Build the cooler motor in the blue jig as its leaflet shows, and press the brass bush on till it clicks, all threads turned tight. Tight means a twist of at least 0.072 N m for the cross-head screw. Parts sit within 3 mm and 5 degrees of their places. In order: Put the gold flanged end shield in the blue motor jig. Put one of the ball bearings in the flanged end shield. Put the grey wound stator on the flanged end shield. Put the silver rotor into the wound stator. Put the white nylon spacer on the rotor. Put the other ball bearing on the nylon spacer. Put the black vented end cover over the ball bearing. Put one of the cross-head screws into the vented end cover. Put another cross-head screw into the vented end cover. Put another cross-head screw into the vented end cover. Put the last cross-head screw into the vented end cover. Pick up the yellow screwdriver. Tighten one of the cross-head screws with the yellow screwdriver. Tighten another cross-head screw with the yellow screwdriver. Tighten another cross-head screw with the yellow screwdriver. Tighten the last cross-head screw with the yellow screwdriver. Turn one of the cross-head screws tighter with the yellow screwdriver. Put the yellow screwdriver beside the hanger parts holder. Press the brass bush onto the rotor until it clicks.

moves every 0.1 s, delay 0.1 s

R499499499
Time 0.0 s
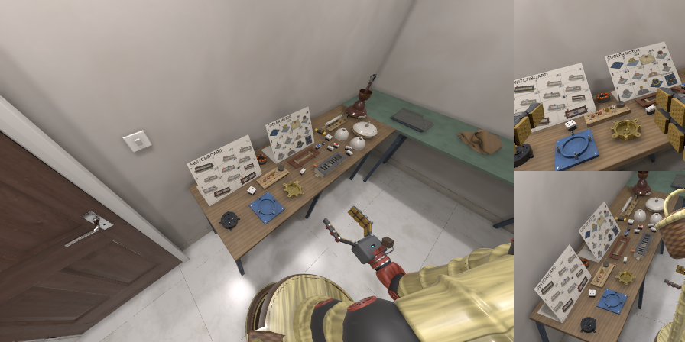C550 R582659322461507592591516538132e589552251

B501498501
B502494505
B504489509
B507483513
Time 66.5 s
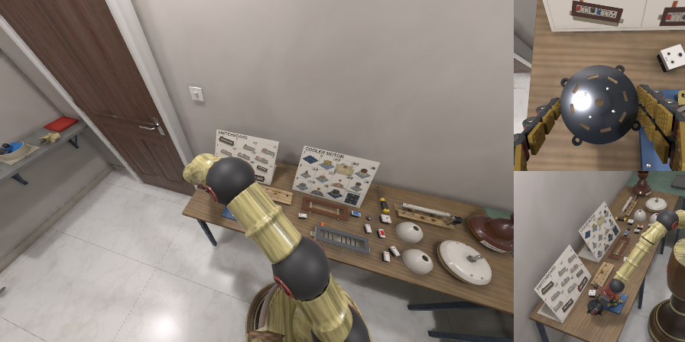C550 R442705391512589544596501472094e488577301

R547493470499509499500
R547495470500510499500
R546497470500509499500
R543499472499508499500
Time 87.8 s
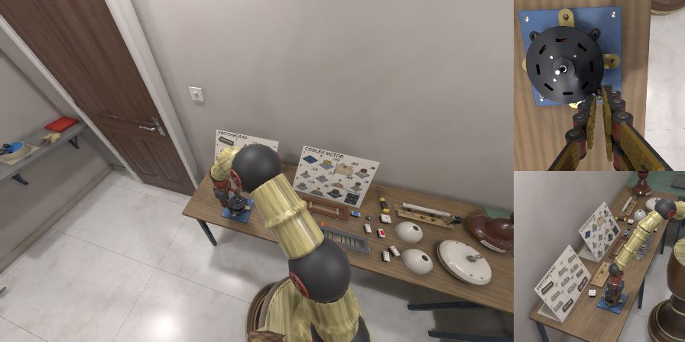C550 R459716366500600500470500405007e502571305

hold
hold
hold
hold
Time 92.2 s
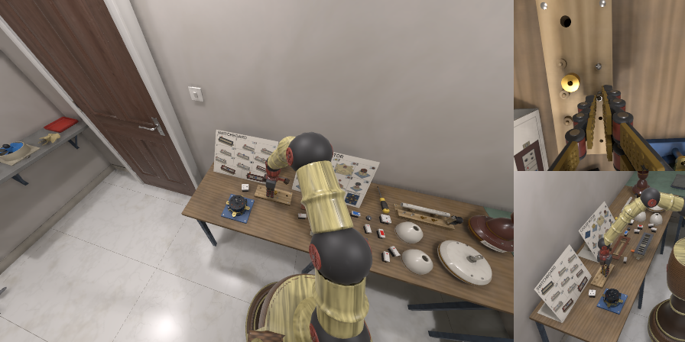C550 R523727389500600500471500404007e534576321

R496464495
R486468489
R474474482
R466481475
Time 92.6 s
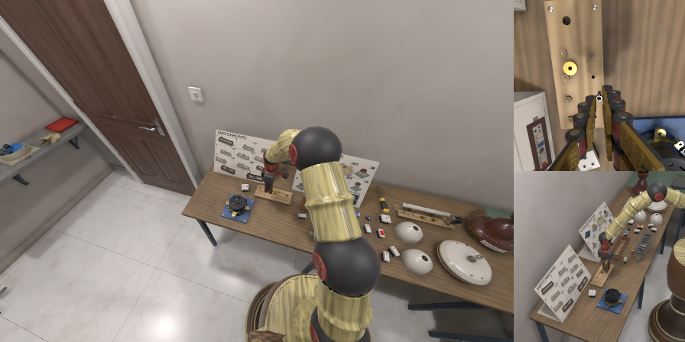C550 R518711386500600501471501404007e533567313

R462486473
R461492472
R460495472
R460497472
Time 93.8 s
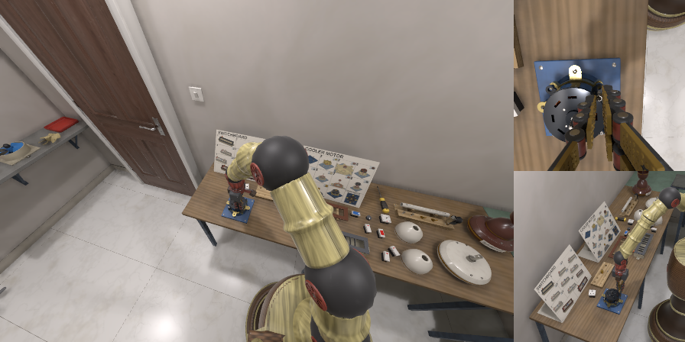C550 R479711361500600500471500404007e513562300

Re493502511
R501499498
hold
R501499499
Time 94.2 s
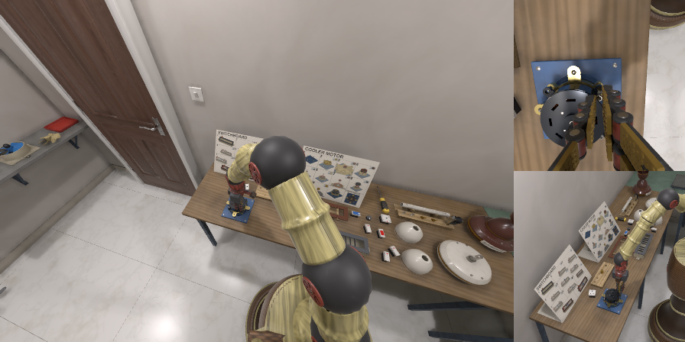C550 R478714360500600500471500404007e512563301

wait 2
R501500499
R501502499
R501503500
R501503500
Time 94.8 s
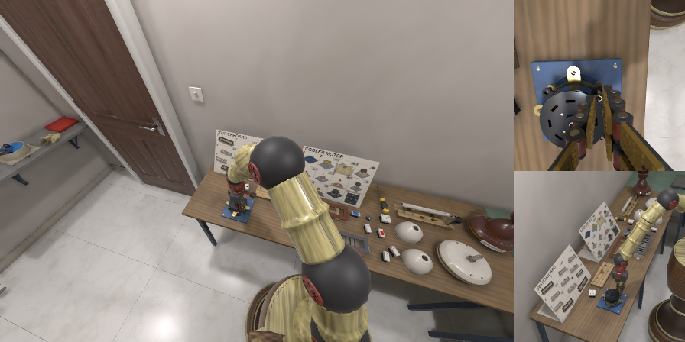C550 R478715361500600500471500404007e511564302

hold
hold
R500499499500500500510
hold
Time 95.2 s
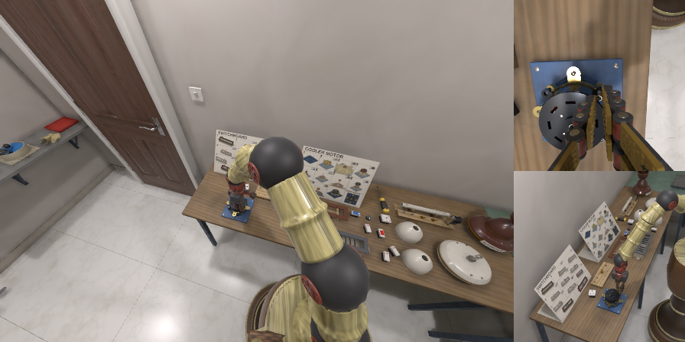C550 R478716361500600500471500404007e511564303

hold
hold
hold
R501500499
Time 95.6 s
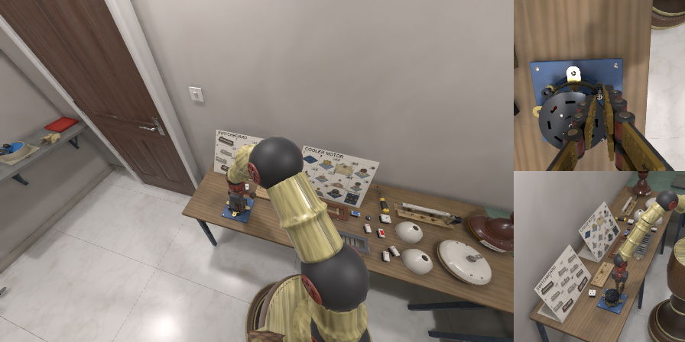C550 R478716361500600500471500404014e511564303

hold
hold
R502492499
R505485500
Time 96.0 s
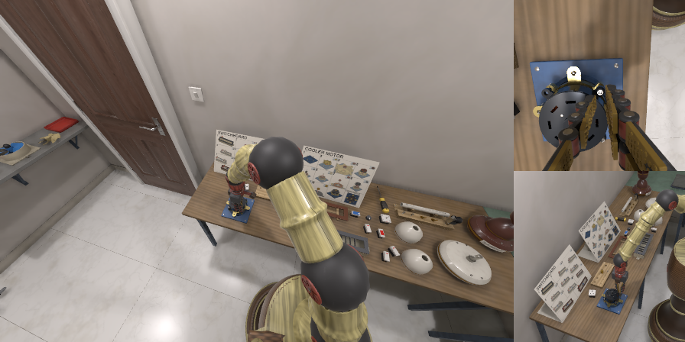C550 R478716361500600500471500404017e511564303

R516486506500499500503
R528493511500498500500
R537497516500498500500
R542497519500497500500
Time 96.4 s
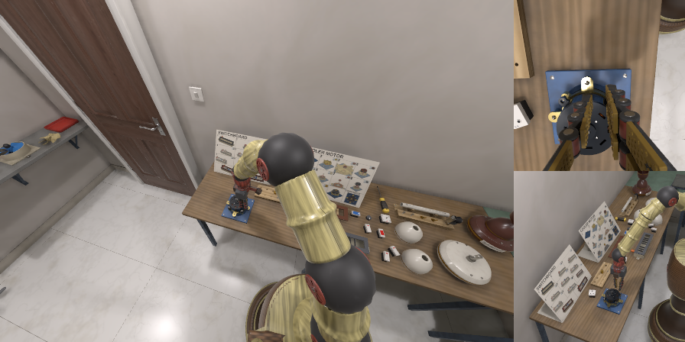C550 R487712365500600500473500404018e516562302

R544498520500497500500
R544499520501497500500
R544500519501497500500
R544502520500497499500
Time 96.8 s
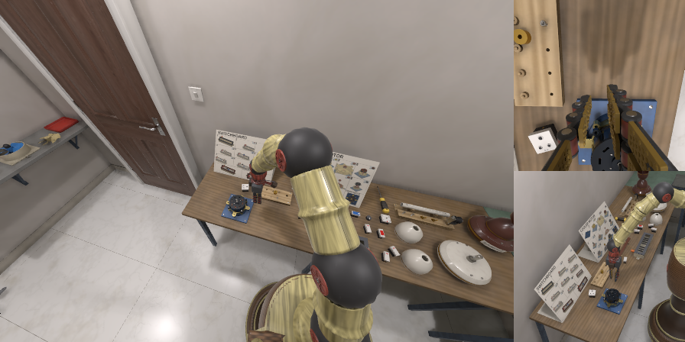C550 R506712373499600500477500403020e525562307

R544505520500497499500
R543508519
R540512518501498500500
R534517515501497499500
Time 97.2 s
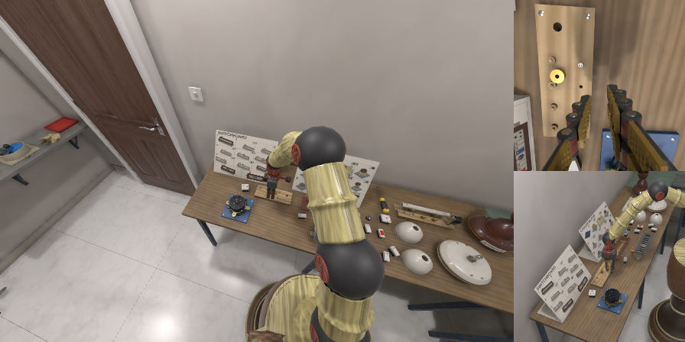C550 R524715382499600499480499402020e535566312

R521519509501498499500
R509518503
R503510500
R501503498
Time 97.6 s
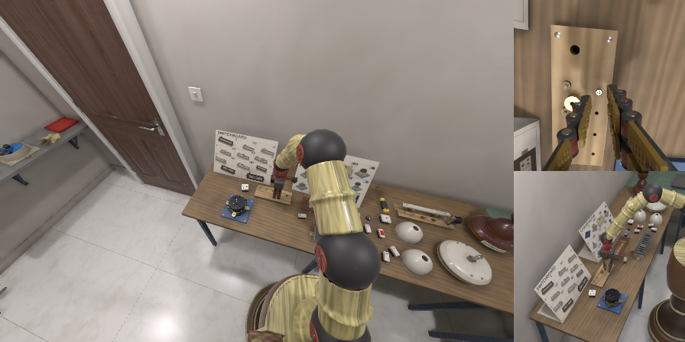C550 R532724385500600499483499402020e539572318

hold
R501499499500499500500
Re498500508
hold
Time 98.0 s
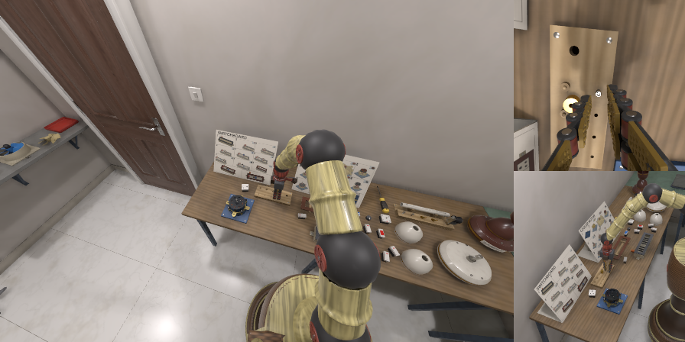C550 R532724386500600500484500401020e539573319

R500499499
R500499498
R500502498
R501506499
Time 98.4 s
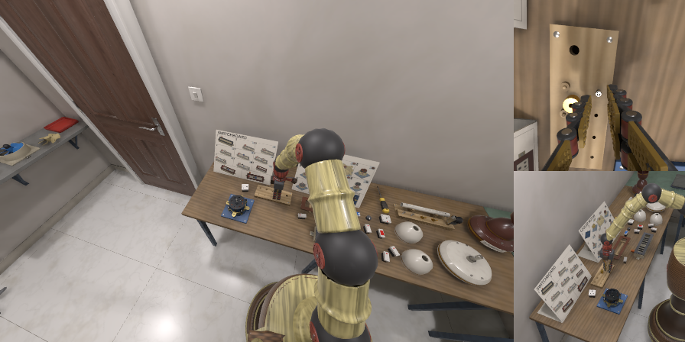C550 R532725385500600500484500401020e539572320

R501508500500501500500
R501506500
R501503499
hold
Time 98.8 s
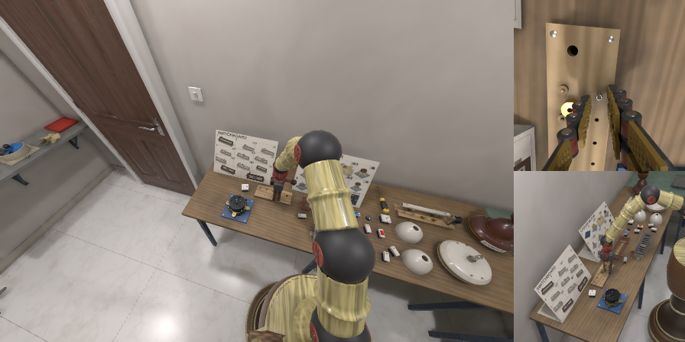C550 R532728386500600499483499402020e539575321

hold
R501498498501500500479
hold
R500498499
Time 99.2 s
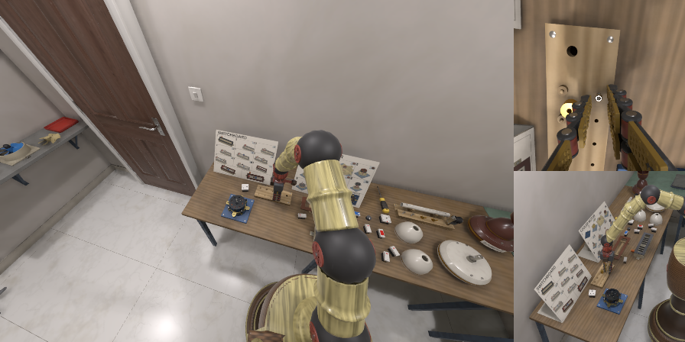C550 R532728385500600500483500402020e539575321

hold
hold
hold
hold
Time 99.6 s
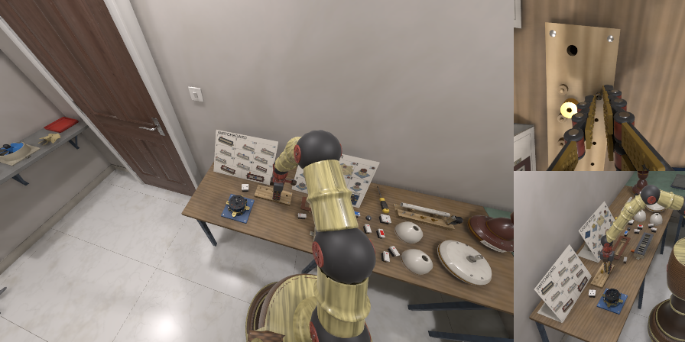C550 R532728386500600500483500401008e539575321

hold
hold
hold
hold
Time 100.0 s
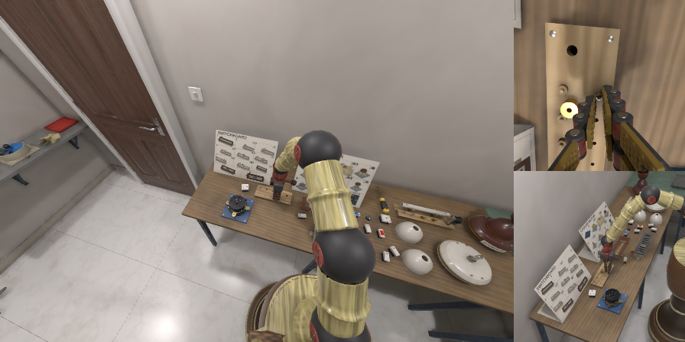C550 R532728386500600500483500402007e539575321

hold
R501484499
R501469499
R498461498
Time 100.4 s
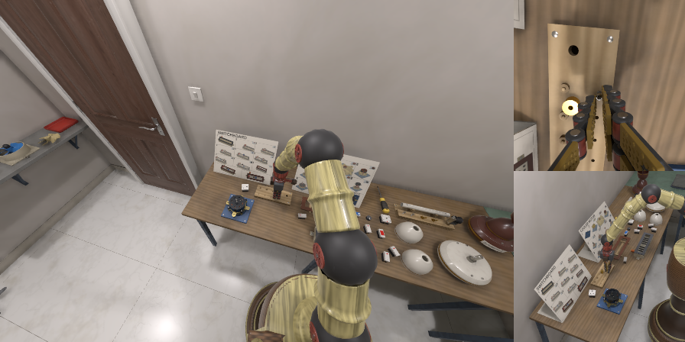C550 R532724385500600501483501401007e539573320

R492462497
R477467496
R462474494
R453483492
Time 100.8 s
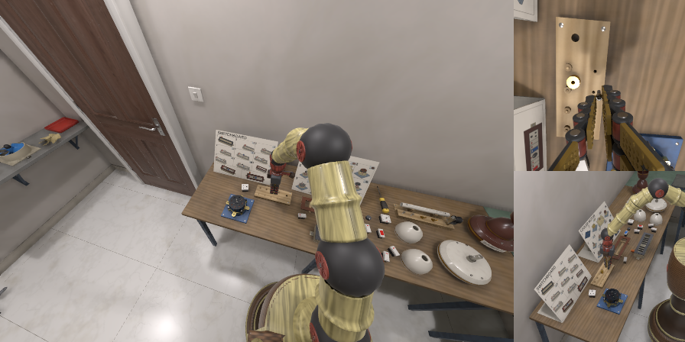C550 R524710385500600501483501402007e537564313

R450488492
R449493491499500501500
R449496491
R451499491
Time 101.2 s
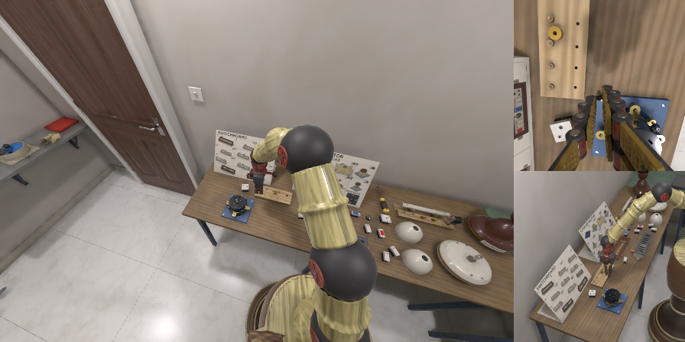C550 R502705382501600500483500402007e527562309

R454501491
R467506493
R481510496
R493515498
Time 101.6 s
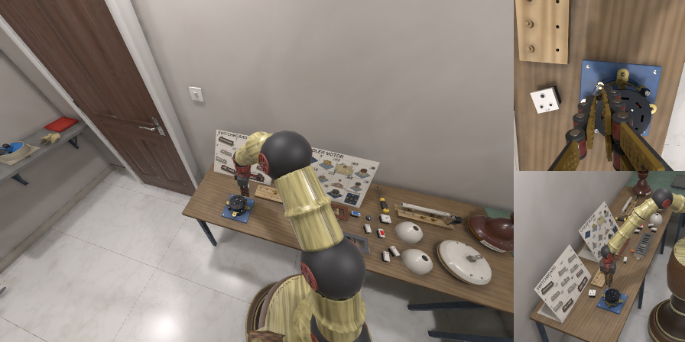C550 R485708379501600500483500401007e517565308

R499516499
R501511498
R501503499
hold
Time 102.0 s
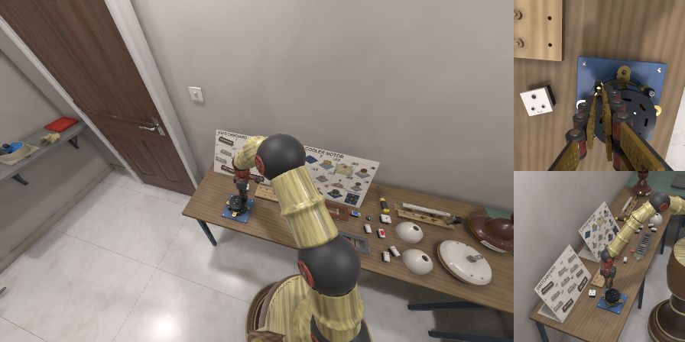C550 R484714379500600499483499402007e515569310

hold
hold
R501501499
R501504499
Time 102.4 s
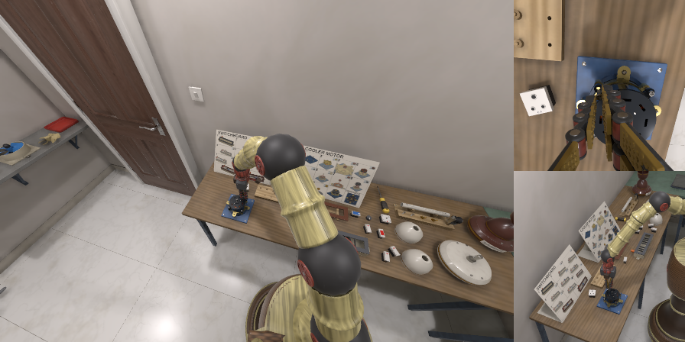C550 R484714379500600500483500402007e515569311

R501505499
R501503499
hold
hold
R502501498500500500511
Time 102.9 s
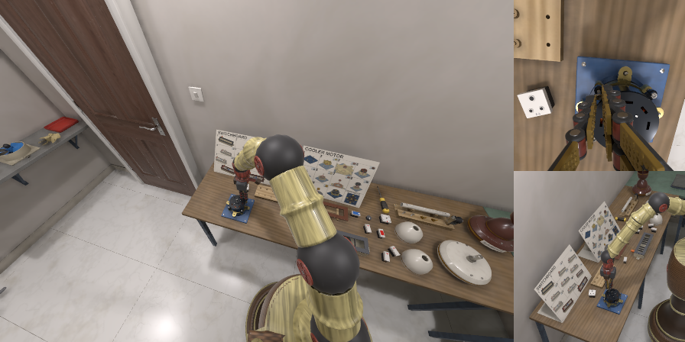C550 R484716379500600500483500402007e514570312

hold
hold
hold
hold
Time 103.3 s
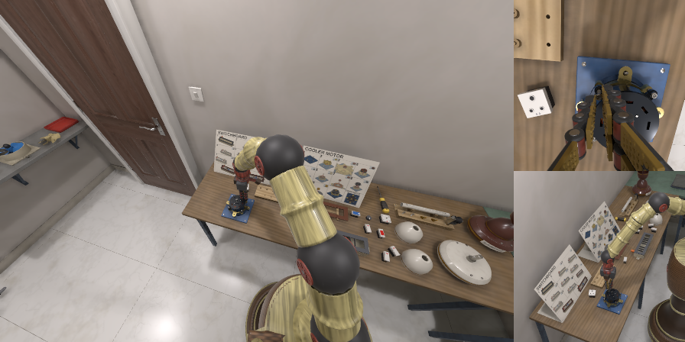C550 R484716379499600500483500402010e514571312

R501501497
hold
hold
hold
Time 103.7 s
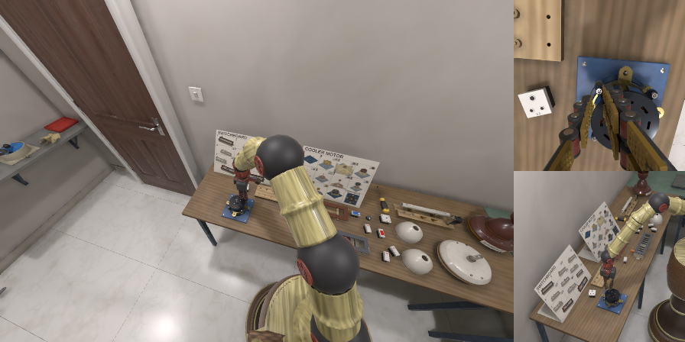C550 R484716379499600500483500402017e514571312

hold
R501486498
R502472497500500500530
R503468497501501500500
R506475495500504499500
